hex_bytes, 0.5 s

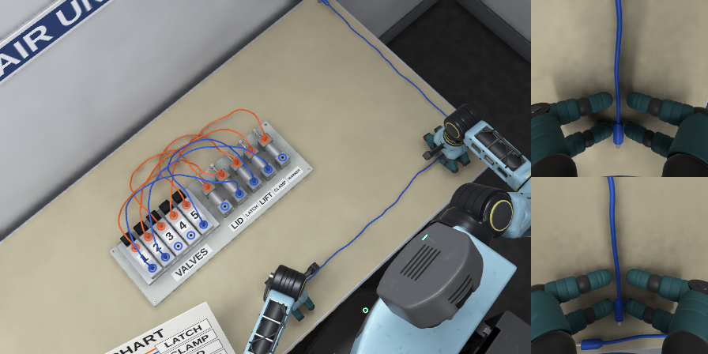R 403 1711 646, -1 100 0, -56 0 83, 12, tips 19 -14 108, 19 14 108, -19 13 108, -19 -14 108. L -13 1711 268, 1 100 1, 66 0 -75, 12, tips 19 14 108, 19 -14 108, -19 -15 108, -19 13 108. Base. Camera 1703, -4 94 33, 100 4 0

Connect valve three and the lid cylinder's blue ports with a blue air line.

8007FC7FE800800800F828008348068007C28018007BC80A8008328088008047FE800800800F888007C17FF8008348048008368088007BD808800800800
